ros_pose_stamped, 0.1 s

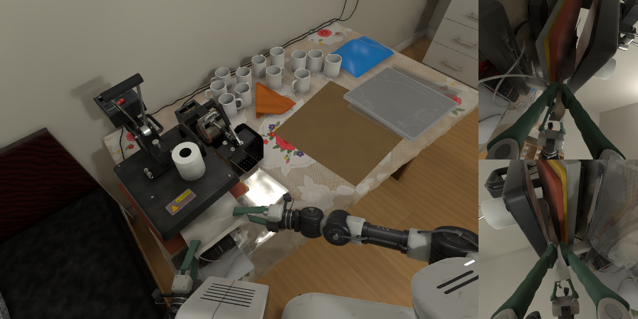R 494 378 895, 8 98 -17, -7 -17 -98, 1. L 366 491 895, 98 8 -16, 15 10 98, 1. Camera 95 205 1779, 57 19 -80, 17 -98 -11
right_pose: {position: {x: 0.4944, y: 0.3777, z: 0.8953}, orientation: {x: -0.763, y: 0.055, z: -0.009, w: 0.644}}
right_gripper: {position: 0.0014}
left_pose: {position: {x: 0.3655, y: 0.4907, z: 0.8949}, orientation: {x: 0.491, y: 0.583, z: 0.455, w: 0.461}}
left_gripper: {position: 0.0013}

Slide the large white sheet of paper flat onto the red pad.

right_pose: {position: {x: 0.4998, y: 0.3844, z: 0.8963}, orientation: {x: -0.765, y: 0.054, z: -0.003, w: 0.642}}
right_gripper: {position: 0.0002}
left_pose: {position: {x: 0.3695, y: 0.4976, z: 0.8950}, orientation: {x: 0.489, y: 0.587, z: 0.454, w: 0.458}}
left_gripper: {position: 0.0004}
